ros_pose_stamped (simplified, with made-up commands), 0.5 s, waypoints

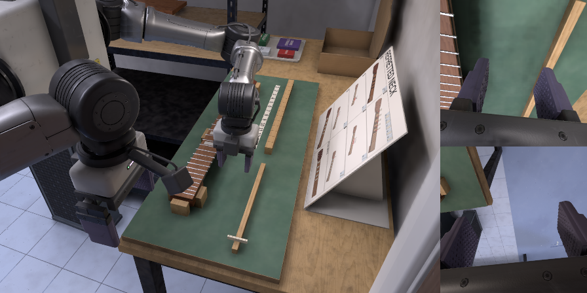R 380 -300 274, 0 0 -100, 0 -100 0, 94. L 454 42 91, -1 1 -100, 100 -3 -1, 54. Base. Camera 606 -572 638, -23 75 -62, 96 29 -1
right_pose: {position: {x: 0.3801, y: -0.3004, z: 0.2742}, orientation: {x: 1.000, y: 0.000, z: 0.000, w: 0.001}}
right_gripper: {position: 0.0940}
left_pose: {position: {x: 0.4544, y: 0.0420, z: 0.0912}, orientation: {x: -0.716, y: -0.698, z: 0.000, w: 0.004}}
left_gripper: {position: 0.0542}
base: {forward: 0.0000, left: 0.0000, turn_left: 0.000}

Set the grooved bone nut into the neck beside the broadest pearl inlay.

right_pose: {position: {x: 0.3802, y: -0.3005, z: 0.2743}, orientation: {x: 1.000, y: 0.000, z: 0.000, w: 0.000}}
left_pose: {position: {x: 0.5010, y: -0.1184, z: 0.0838}, orientation: {x: -0.716, y: -0.698, z: -0.001, w: 0.001}}
base: {forward: 0.0000, left: -0.0002, turn_left: 0.000}
